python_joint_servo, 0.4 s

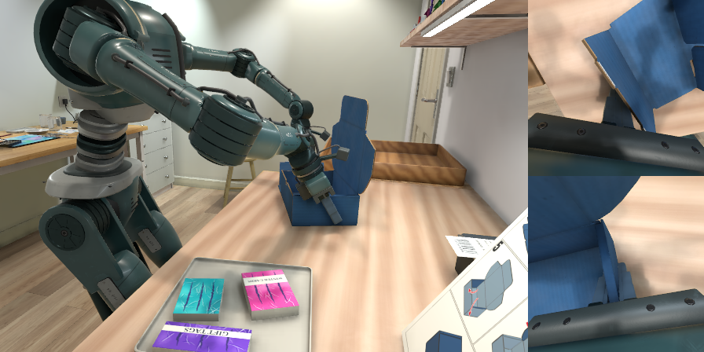R joints 63 32 -90 98 35 -69 75, 522 -107 23, 51 2 -86, 4 -100 0, 10. L joints 88 45 -117 91 92 -59 3, 477 242 26, 1 -7 -100, -67 -74 5, 0. Torso joints 414. Base. Camera 333 -884 345, 2 96 -28, 100 -2 2
right.servo_j([1.093, 0.561, -1.565, 1.715, 0.603, -1.206, 1.304])
right.gripper.move(0.010)
left.servo_j([1.545, 0.784, -2.043, 1.586, 1.597, -1.026, 0.051])
left.gripper.move(0.000)
torso.move(0.414)
base.move(0.000, 0.000, 0.000)

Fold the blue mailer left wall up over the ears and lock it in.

right.servo_j([1.056, 0.545, -1.590, 1.674, 0.539, -1.170, 1.336])
right.gripper.move(0.008)
left.servo_j([1.526, 0.655, -2.066, 1.548, 1.547, -1.039, 0.172])
torso.move(0.415)
